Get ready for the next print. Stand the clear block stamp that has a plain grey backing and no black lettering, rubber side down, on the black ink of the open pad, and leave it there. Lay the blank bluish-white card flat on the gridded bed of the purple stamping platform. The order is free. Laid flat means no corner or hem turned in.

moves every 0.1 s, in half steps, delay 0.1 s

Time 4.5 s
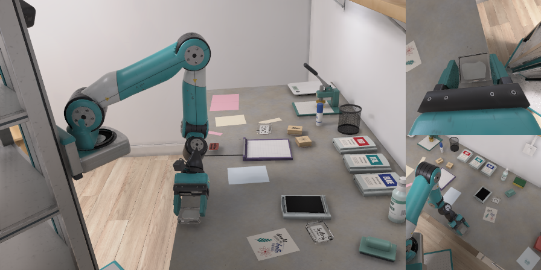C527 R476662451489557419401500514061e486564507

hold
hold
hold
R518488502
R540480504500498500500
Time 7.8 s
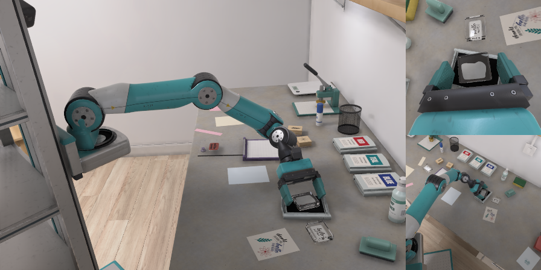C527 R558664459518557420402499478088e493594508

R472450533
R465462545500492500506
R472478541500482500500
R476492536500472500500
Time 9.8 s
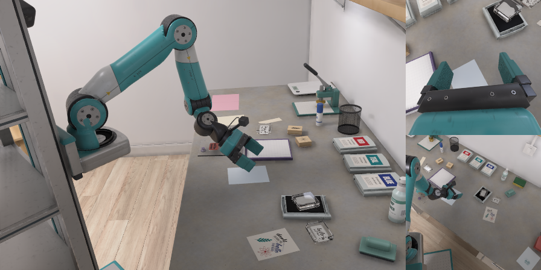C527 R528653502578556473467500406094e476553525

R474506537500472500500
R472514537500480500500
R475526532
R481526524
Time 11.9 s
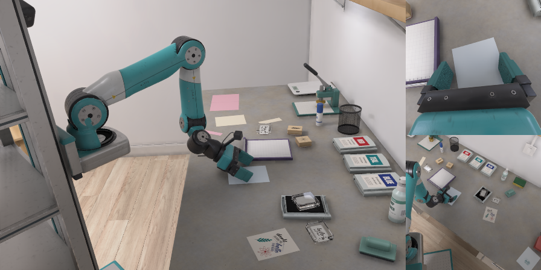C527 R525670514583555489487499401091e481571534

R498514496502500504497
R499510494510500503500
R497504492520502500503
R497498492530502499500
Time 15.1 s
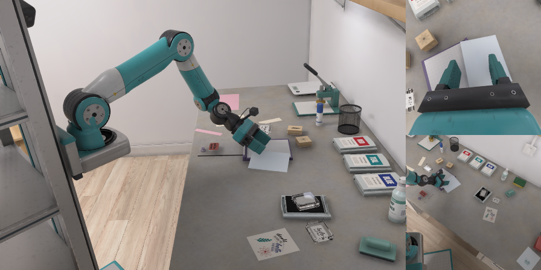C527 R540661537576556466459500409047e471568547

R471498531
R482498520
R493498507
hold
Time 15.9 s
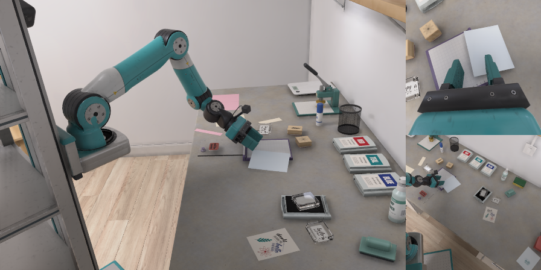C527 R535662541576556466459500409034e467567552

R500526496
R500524498
R500522502
R500514518500494500500
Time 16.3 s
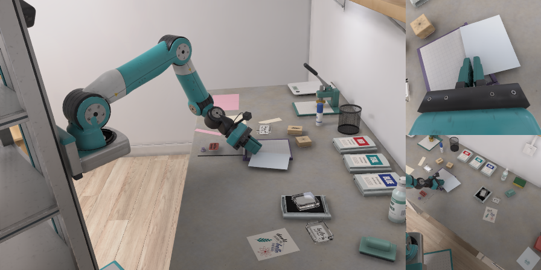C527 R535667540576556466459500409006e469572552

R500504536500490500500
R501504552502486502500
R500504562502484502500
R501504566500482502500
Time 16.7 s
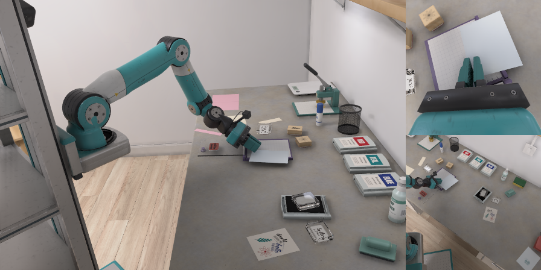C527 R536668548578556471465500406006e468574554

R499504564500482500500
R501504550500486500500
R500504540502490500500
R500504522
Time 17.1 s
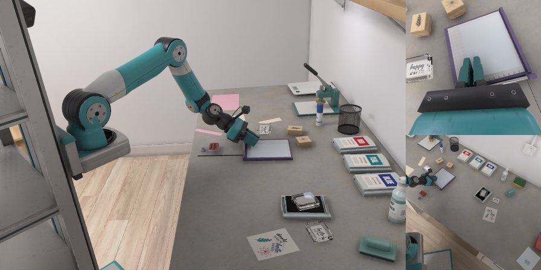C527 R536668559581555479475500403006e465575557

hold
R500504502500498502500
hold
hold
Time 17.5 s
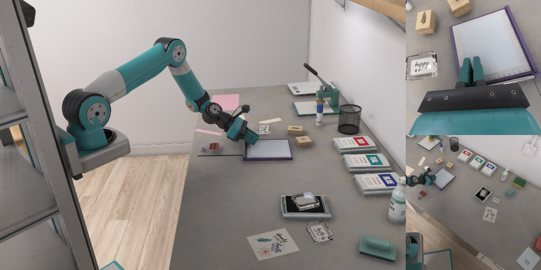C527 R536668561581556481477500403006e464575558

R498482500
R498456500500500500540
R494426501500500500540
R486414503500500500540
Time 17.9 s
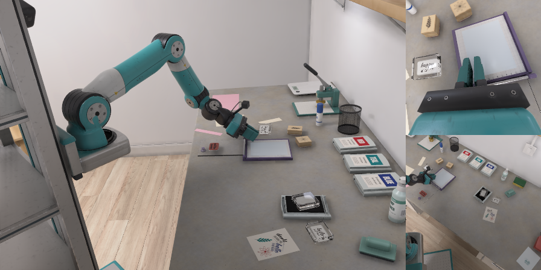C527 R536662561581556481477500403018e463571557

R477416506500500500540
R475434505500500500540
R483462504500500500526
hold
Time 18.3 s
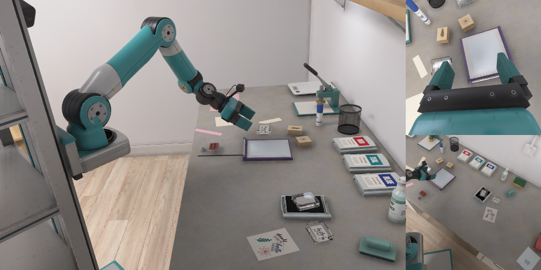C527 R531646562581556481478500403094e458557555

hold
hold
hold
hold
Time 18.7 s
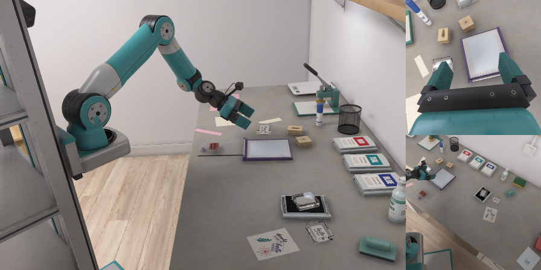C527 R531646562581556481477500403094e457555554

hold
hold
hold
hold
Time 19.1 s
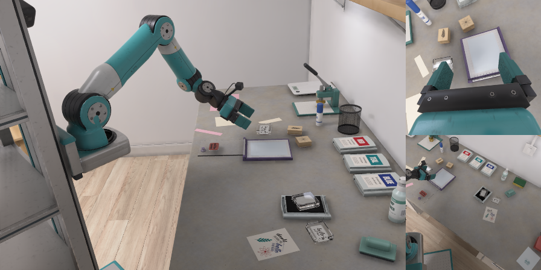C527 R531646562581556481477500403094e457555554

done
